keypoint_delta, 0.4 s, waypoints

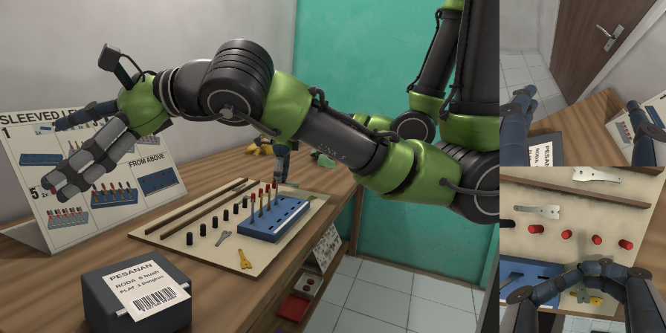R 98 311 958, -3 100 0, 22 1 97, 0, tips 0 -10 129, 12 7 130, -12 6 131. L -229 104 422, -84 50 -19, -39 -32 86, 126, tips 0 75 145, 12 -74 147, -12 -74 147. Base. Camera 364, 1 27 96, 100 -4 0

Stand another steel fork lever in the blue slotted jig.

R542473508399471489397476489t500506497i500497498m500496498 L500500500i500500500 B500500500
